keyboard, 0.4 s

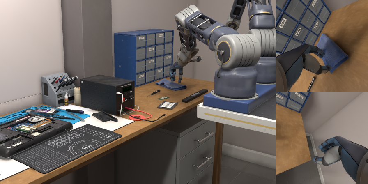R 487 295 1928, -1 100 1, 2 -1 100, 29, tips 12 18 104, 18 60 105, 3 60 105, -11 61 103. L 216 434 1862, 0 100 0, 57 0 -82, 36, tips 13 -16 104, 20 -65 105, 5 -65 105, -9 -34 55. Camera 1238, 0 26 97, 100 0 0

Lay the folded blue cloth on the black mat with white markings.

R> d19 r5 s7 q3 l1 L> d4 f24 w20 z6
